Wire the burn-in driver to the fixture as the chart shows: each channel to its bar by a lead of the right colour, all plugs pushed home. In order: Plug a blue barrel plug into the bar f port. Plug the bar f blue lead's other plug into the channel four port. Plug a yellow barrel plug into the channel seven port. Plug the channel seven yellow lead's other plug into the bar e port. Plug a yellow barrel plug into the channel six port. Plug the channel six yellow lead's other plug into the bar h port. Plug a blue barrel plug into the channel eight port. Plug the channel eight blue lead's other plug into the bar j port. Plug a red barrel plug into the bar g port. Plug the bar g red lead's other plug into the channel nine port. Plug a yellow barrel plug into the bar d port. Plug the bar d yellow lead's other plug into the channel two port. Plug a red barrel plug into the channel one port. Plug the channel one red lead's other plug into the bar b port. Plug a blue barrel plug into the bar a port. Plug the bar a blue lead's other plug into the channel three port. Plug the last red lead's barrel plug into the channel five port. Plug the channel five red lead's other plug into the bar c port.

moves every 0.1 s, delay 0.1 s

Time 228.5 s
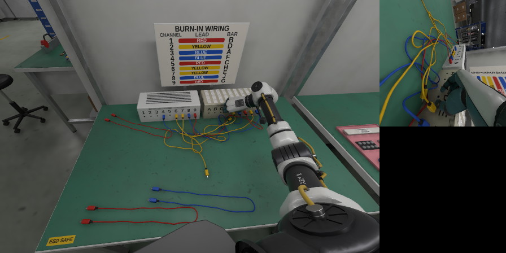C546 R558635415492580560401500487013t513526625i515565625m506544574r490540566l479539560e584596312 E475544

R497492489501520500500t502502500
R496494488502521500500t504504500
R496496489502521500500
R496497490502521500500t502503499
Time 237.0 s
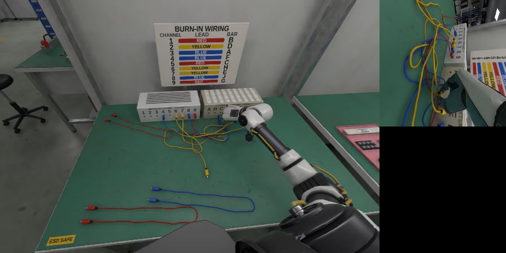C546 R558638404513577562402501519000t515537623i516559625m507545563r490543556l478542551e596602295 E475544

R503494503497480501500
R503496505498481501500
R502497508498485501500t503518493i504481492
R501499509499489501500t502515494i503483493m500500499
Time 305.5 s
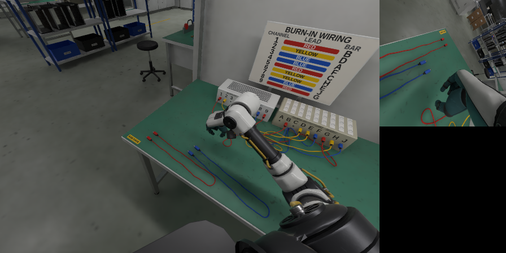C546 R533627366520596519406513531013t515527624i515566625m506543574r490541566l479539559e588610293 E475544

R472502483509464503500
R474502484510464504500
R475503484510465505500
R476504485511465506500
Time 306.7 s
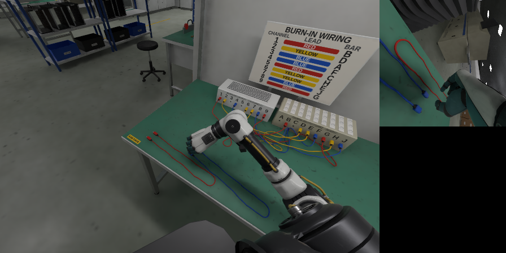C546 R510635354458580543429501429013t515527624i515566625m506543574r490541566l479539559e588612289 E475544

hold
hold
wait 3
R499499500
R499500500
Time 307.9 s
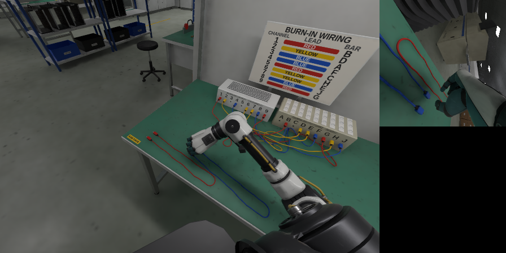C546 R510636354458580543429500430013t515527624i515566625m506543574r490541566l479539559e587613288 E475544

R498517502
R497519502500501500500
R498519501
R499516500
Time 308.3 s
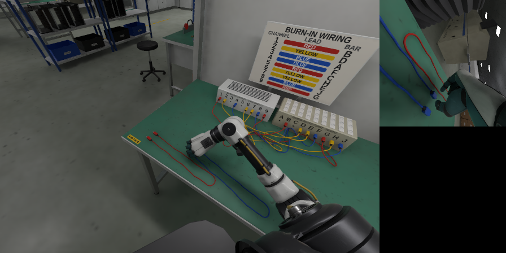C546 R509644355458580543428500430013t515527624i515566625m506543574r490541566l479539559e583617286 E475544

R499511500
R499507500
hold
hold
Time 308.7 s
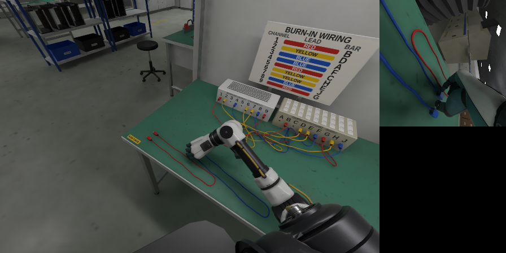C546 R509648355458580543428500430013t515527624i515566625m506543574r490541566l479539559e581618285 E475544

hold
Rt500502500i500497500
Rt501508498i501492498m500500498r500500498l500500499
R499499499i501492498m500500497r500500497l501500497
Rt500505499m500500497
Rt500503499i500497499m500500497r500500497l501501497
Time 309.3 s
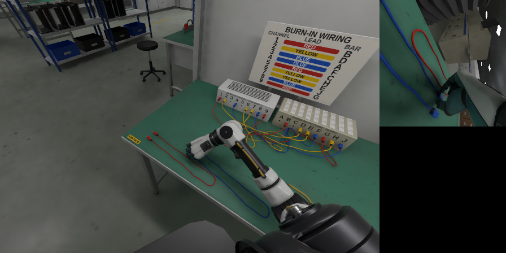C546 R509648355458580543428500430003t516533623i516559624m506543572r490541564l479539558e581618285 E475544

Rt500503500m500500497r500500497
Rt500504499i500497499m500500497l500500498
Rt500504499i500496499m500500497r500500497l500500498
Rt500505499m500500497l500500498
Rm500500497r500501497l500501498
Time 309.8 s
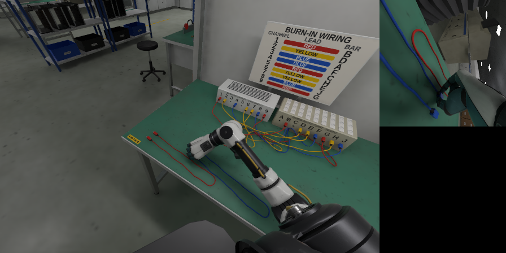C546 R509648355458580543428500430002t515534623i516559624m507543567r490541559l479540553e581618285 E475544

Ri501495499m500500497l500501498
Rt501506499i501494499m500500497r500501498
Rm500501498l500501499
R499497499t501509497i501491497r499501499
R499491499501498500500t501515495i502486495
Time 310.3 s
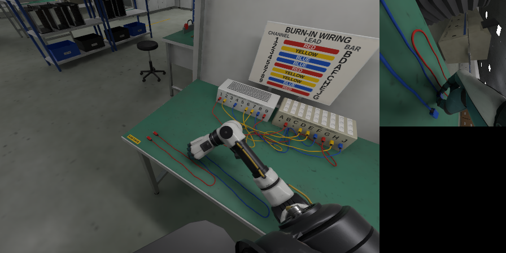C546 R509647355458580543428500430002t516535623i516558625m507544563r490542557l478541551e581618285 E475544

R499483499503496499500t502516494i503484494
R500471500505495498500t502517494i503483493r500501499
R502462503505495497500t502518494i503482493
R510456513504500495500
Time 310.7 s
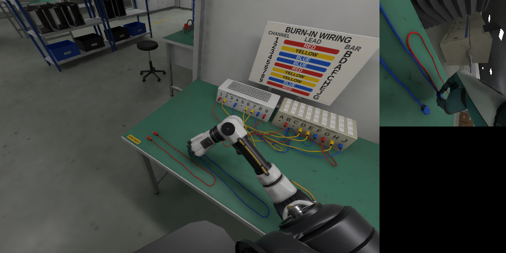C546 R510638356457579545433506426001t516535623i516558624m507544563r490543556l478542551e584615289 E475544

R518457525502508494500t502519493i503481492
R526469536498516495500m500501499
R529483541495522498500i504480491
R528494540495524500500t502521492i504479491
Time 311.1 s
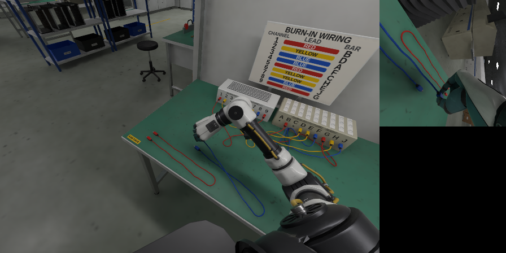C546 R519626369471582550421509439001t516536623i516558625m507545562r490543556l478542551e590605298 E475544

R526498535496523501500t502522491i504478490
R520499526497519502500t503521491
R513499518498515503500
R507499509499510502500t505521492
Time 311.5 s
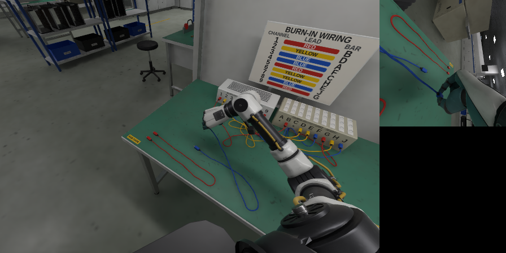C546 R528626380482584552408504462000t514536623i518558625m507545562r490543556l478542551e592602299 E475544

hold
hold
hold
Rt506521491
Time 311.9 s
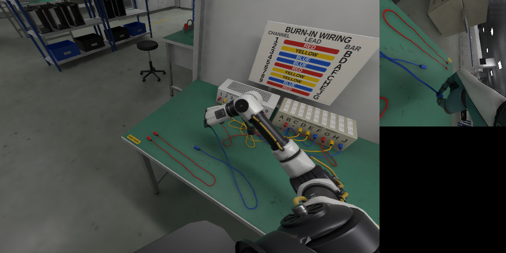C546 R529626381484584552406503466000t515536623i518558625m507545562r490543556l478542551e593602299 E475544

hold
B499499499
B496497490
B490493473
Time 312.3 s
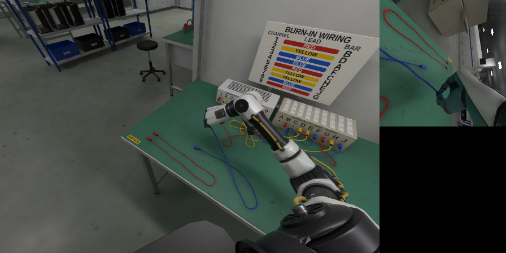C546 R529626381484584552406503466001t517536623i518558625m507545562r490543556l478542551e593602298 E475544

R501498498 B483490457
B480488449
B481488452
B486491464
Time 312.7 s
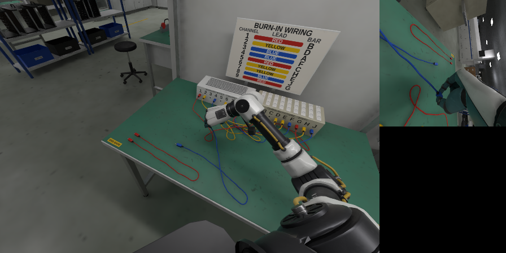C546 R529626381484584552406503466001t517536623i518558625m507545562r490543556l478542551e592601299 E475544

R495499501500500500500 B494496483
hold
hold
hold
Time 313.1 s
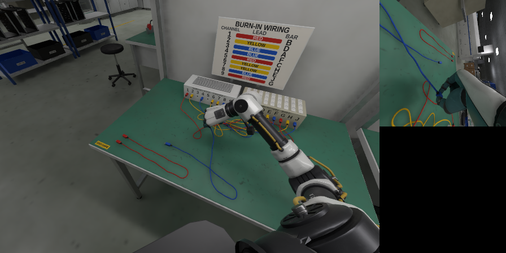C546 R528626381484584552406503466001t517536623i518558625m507545562r490543556l478541551e592602299 E475544

hold
hold
hold
hold
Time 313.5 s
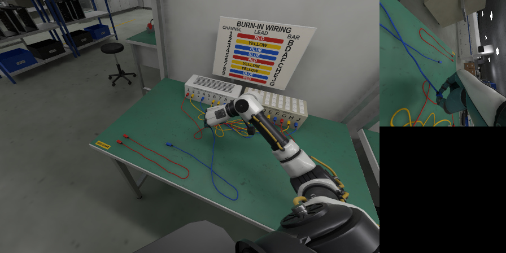C546 R528626381484584552406503466001t517536623i518558625m507545562r490543556l478541551e593602299 E475544

hold
hold
hold
hold
Rt505521491
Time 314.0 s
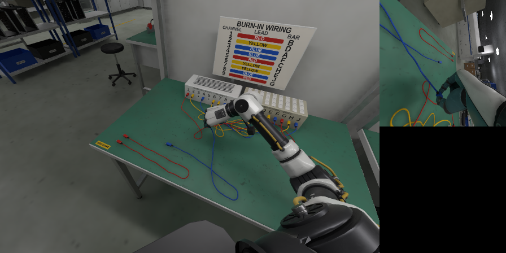C546 R528626381484584552406503466001t517536623i518558625m507545562r490543556l478541551e593602299 E475544

R501498500
R507498504500503499500
R516497509500507497500
R526497516500510496500
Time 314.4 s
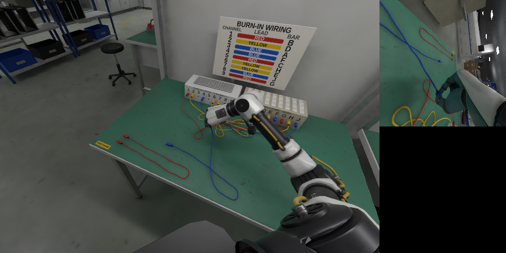C546 R532626383487584553405504469001t520536623i518558625m507545562r490543556l478541551e594600299 E475544

R534496521500512495500
R542496526500515495500
R546496528501517496500t501521492
R548497529502518496500
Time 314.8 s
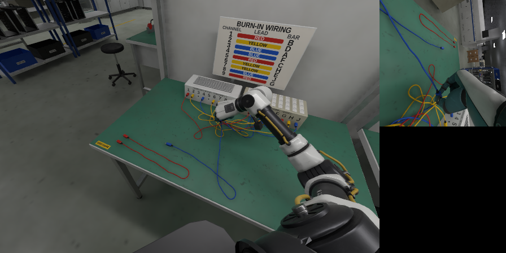C546 R548625393502584553401510488001t520536623i518558625m507545562r490543556l478541551e598595300 E475544

R548499529502518497500
R548502529502519499500
R546505530504520501500
R541510530505520503500
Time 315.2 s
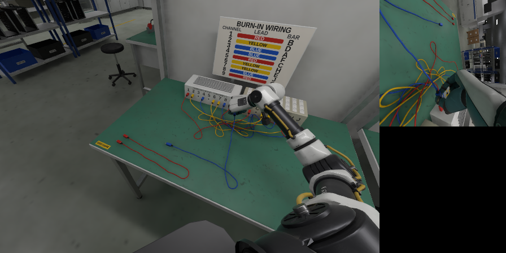C546 R567626405517583553402511514001t520536624i518558625m507545562r490543556l478541551e598592302 E475544

R534516529506519504500
R523520525506516505500t500521491
R514521519505513505500
R507517512504509504500
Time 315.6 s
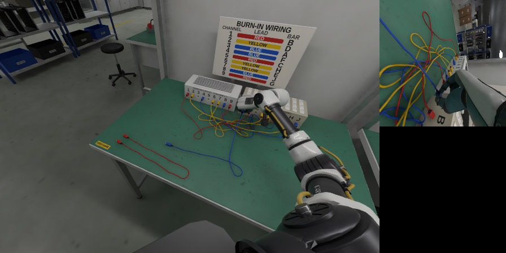C546 R578634416523581554407503536001t519536624i518558625m507545562r490543556l478541551e593596304 E475544

R503512506503505502500
R501505502
R499501500501501500500
hold
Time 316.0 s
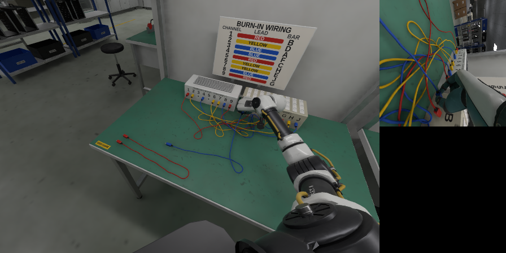C546 R579638418524580555408500540001t519536623i518558625m507545562r490543556l478541551e591598304 E475544

hold
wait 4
R500497498
hold
hold
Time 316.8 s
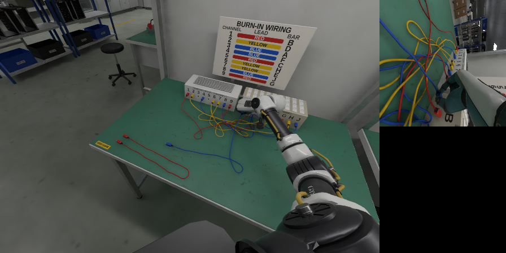C546 R579638418525580555409500541001t519536623i518558625m507545562r490543556l478541551e591598304 E475544

hold
R500496501501498500500
R502495503501497500500
R502495504t499521492
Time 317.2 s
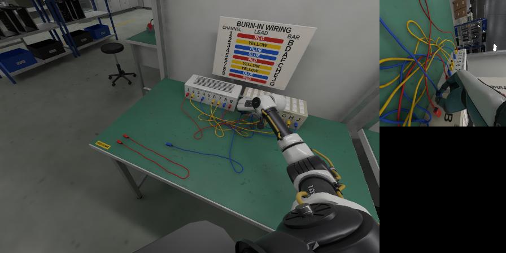C546 R580637419523580556408500539001t519536623i518558625m507545562r490543556l478541551e591597305 E475544

R502497503500499500500
R501498503
R501497502
R501498502t503521491
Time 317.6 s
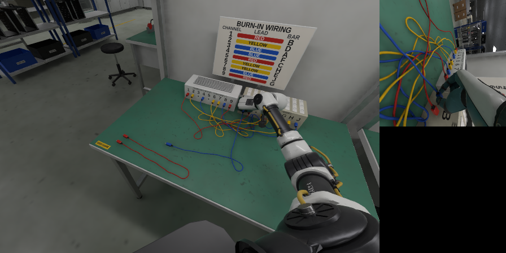C546 R580637421523580556407500538001t516536624i518558625m507545562r490543556l478541551e589597307 E475544

R501498502
R501498502
R501498502
hold
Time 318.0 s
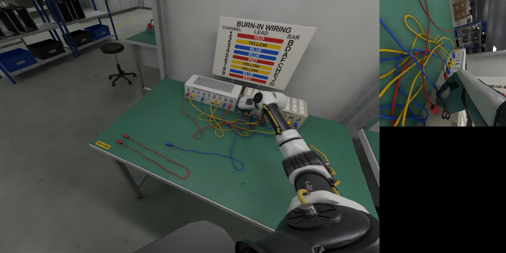C546 R581637422523580556407500538001t518536623i518558625m507545562r490543556l478541551e588597308 E475544

hold
hold
R501499501501497500500t503529486i504471484
R502499502501494500500t503530485i504469483
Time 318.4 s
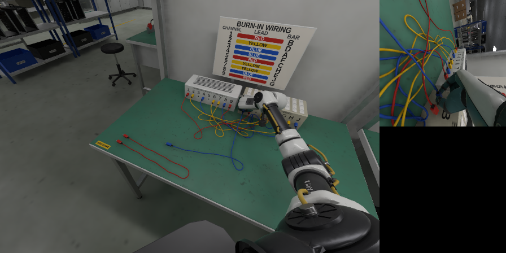C546 R581637422522580556407500537000t518536623i518558625m507545562r490543556l478541551e588596309 E475544

R503499503501493500500t503530485
R504498504500494499500t502530485
R504498504500496499500
R504498505
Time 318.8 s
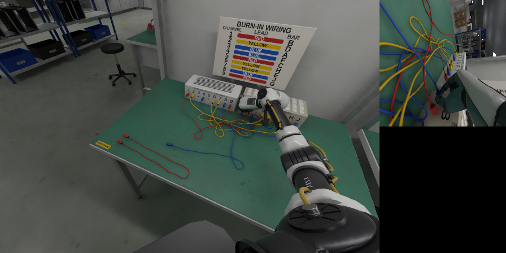C546 R581637423517580558404500529000t521537623i516558624m507545562r490543556l478541551e587594312 E475544

R504499505t498529486i506469483
R505499505501500500500
hold
hold
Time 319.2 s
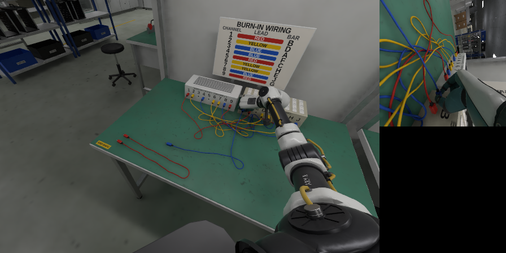C546 R582637424516580558404499527000t521537623i516558624m507545562r490543556l478541551e586593314 E475544

R501498501500504499500
R500498499501507499500
R499498498501508499500t496529486i506468482
R499498497501507499500
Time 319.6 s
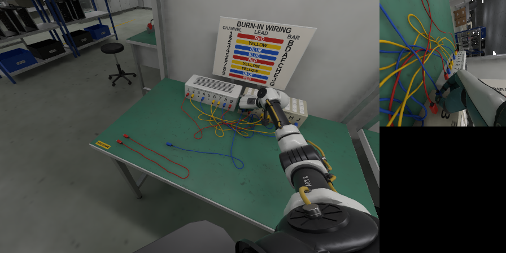C546 R582637423520580557406499534000t520537623i516558624m507545562r490543556l478542551e587595311 E475544

R499498498500505499500
hold
hold
hold
